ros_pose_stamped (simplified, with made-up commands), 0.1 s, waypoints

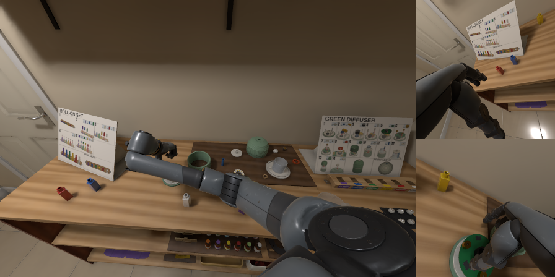R 643 -62 104, -1 -1 -100, 63 -77 0, 52, tips 17 0 124, 28 95 126, 6 43 75, -13 40 66. L 427 429 291, -1 1 -100, -100 0 1, 96, tips 17 13 122, 29 -106 123, 6 -107 125, -18 -107 121. Base. Head -25 38. Camera 129 -35 611, 71 -34 -62, -43 -90 0
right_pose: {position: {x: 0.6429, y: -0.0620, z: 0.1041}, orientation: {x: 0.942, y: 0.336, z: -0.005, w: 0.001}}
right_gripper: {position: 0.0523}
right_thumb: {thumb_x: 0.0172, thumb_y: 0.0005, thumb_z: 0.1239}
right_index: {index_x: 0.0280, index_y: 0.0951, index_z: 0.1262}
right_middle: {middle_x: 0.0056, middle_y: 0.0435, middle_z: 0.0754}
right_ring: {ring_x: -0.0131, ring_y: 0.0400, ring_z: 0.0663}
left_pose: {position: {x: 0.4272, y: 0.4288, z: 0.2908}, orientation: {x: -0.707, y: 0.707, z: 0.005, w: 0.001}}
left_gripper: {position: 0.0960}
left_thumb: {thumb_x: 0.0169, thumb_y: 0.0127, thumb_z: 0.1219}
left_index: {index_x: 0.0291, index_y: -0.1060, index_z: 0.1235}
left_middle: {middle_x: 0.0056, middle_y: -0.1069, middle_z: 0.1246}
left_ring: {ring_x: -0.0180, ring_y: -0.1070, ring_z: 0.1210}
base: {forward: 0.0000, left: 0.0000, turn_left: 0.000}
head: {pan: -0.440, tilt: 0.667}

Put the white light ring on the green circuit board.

right_pose: {position: {x: 0.5948, y: -0.1718, z: 0.1254}, orientation: {x: 0.882, y: 0.471, z: -0.005, w: -0.001}}
right_gripper: {position: 0.0440}
right_thumb: {thumb_x: 0.0171, thumb_y: 0.0051, thumb_z: 0.1238}
right_index: {index_x: 0.0276, index_y: 0.0891, index_z: 0.1251}
right_middle: {middle_x: 0.0056, middle_y: 0.0435, middle_z: 0.0753}
right_ring: {ring_x: -0.0133, ring_y: 0.0399, ring_z: 0.0657}
left_pose: {position: {x: 0.4268, y: 0.4278, z: 0.2911}, orientation: {x: -0.707, y: 0.707, z: 0.000, w: 0.000}}
base: {forward: 0.0000, left: -0.0002, turn_left: -0.001}
head: {pan: -0.438, tilt: 0.667}
